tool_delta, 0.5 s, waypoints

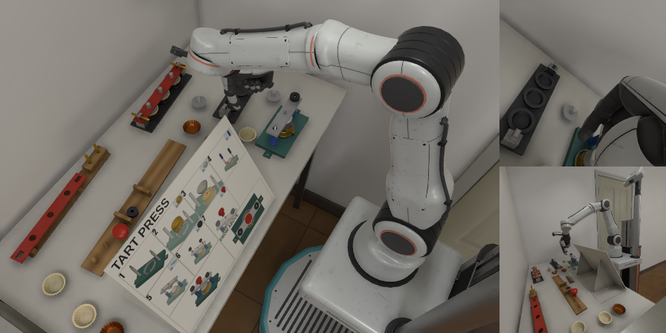R 0 811 741, 6 100 -4, 53 0 85, 25, tips 21 34 176, 22 99 178, 9 62 105, -14 57 94, -30 55 85. Base. Camera 973, 2 84 54, 100 -2 0

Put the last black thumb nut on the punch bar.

R561383523509493567501t500500500i500500500m500500500r500500500l500500500 B500500500
